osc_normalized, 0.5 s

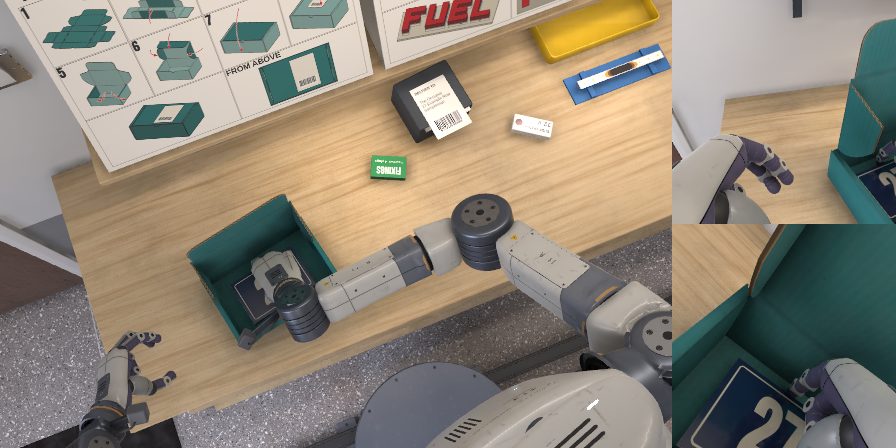R 502 141 18, 0 0 -100, 100 1 0, 62, tips 16 -5 125, 15 98 126, 6 45 62, -10 42 56, -22 42 51. L 472 367 153, -3 -54 -84, -100 6 0, 50, tips 15 -14 125, 23 -79 125, 6 -80 125, -9 -40 66, -21 -39 60. Base. Camera 253 139 1332, 21 -12 -97, -54 -84 -1

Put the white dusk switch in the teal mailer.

[-0.001, 0.000, 0.089, 0.000, 0.000, 0.000, -0.32, 0.000, -0.007, -0.001, 0.000, 0.007, 0.000, 0.000, 0.000, 0.000, 0.000, 0.000, 0.000, 0.000, 0.000, 0.000, 0.000, 0.000, 0.000, 0.000, 0.000, 0.000, -0.05, 0.000, 0.000, 0.000, 0.000, 0.000, 0.000, 0.000, 0.000, 0.000, 0.000, 0.000, 0.000, 0.000, 0.000, 0.000, 0.000, 0.000, 0.000]
